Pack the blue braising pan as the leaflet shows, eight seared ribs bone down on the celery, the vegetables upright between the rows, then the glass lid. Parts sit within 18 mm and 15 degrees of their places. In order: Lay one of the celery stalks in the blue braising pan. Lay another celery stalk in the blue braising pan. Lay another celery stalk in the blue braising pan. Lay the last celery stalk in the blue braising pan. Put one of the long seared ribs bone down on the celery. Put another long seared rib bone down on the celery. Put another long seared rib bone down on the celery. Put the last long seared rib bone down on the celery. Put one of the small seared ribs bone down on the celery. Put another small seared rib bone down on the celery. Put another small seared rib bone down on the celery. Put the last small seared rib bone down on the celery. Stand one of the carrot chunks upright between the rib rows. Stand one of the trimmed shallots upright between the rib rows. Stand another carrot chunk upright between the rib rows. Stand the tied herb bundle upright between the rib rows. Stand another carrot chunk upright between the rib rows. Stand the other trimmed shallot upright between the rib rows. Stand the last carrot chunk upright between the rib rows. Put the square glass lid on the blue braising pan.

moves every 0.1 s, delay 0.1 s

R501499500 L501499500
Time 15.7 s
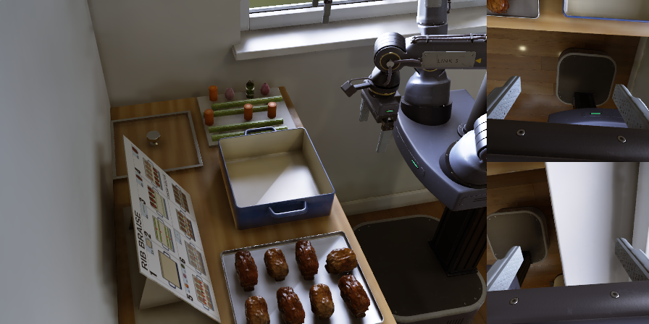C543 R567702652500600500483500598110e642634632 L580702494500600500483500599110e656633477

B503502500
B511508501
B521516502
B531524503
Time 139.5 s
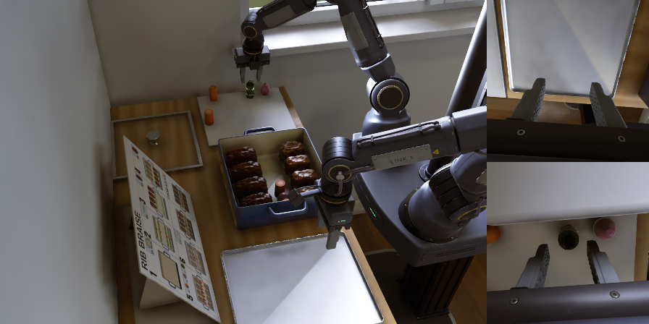C543 R508749623496599517598500521044e566644584 L547725433500600500480500598052e619635424

R501511501
R501519502e490509505
R501523504501501500500e488511506
R501521503
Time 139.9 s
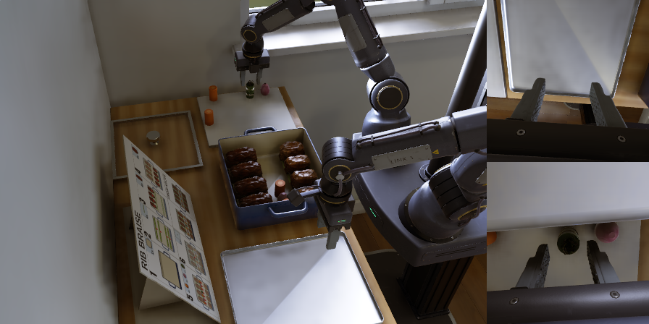C543 R508755624496599517598500520044e562647586 L547725433500600500480500598052e619635424

R501515502500500500477
R501507501
R501501501
hold
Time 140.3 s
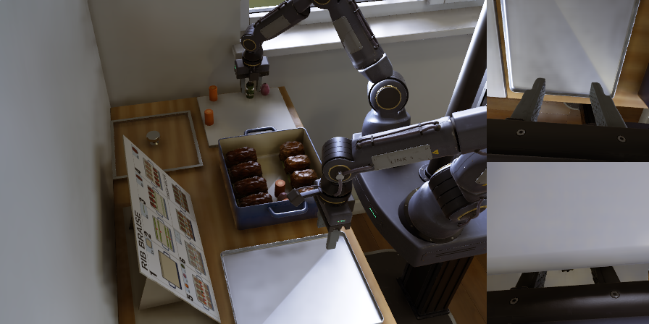C543 R508760625497598517598500520032e560649587 L547725433500600500480500598052e619635424

hold
hold
R501498499
R501490498
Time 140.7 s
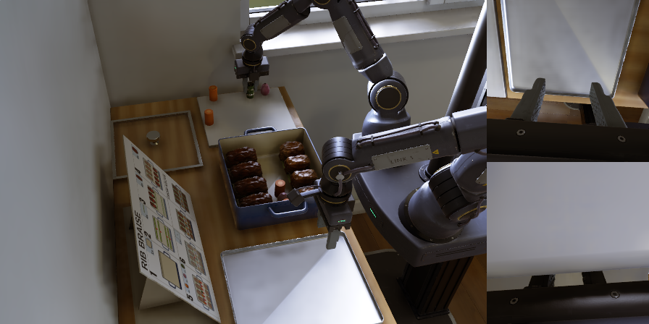C543 R508760625497598517598500520025e560649587 L547725433500600500480500598052e619635424

R502479496
R502463494
R503451490
R505446481
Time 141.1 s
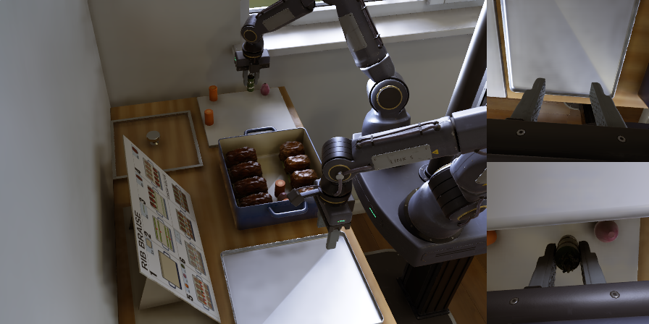C543 R508746622496598517598500520025e568643584 L547725433500600500480500598052e619635424

R506448471
R509467455
R510485441
R511498436
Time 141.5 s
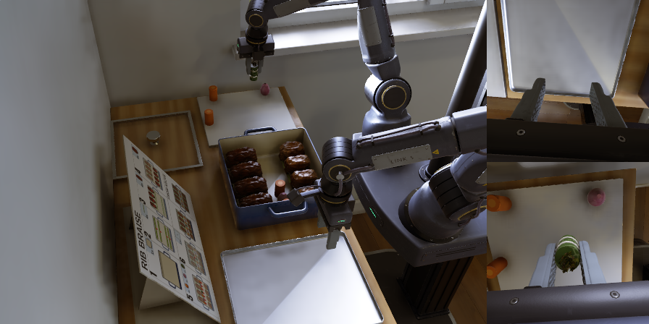C543 R511731604496598517598500520025e581636580 L547725433500600500480500598052e618635424

R512500433
R512500434
R512499434
R512499435
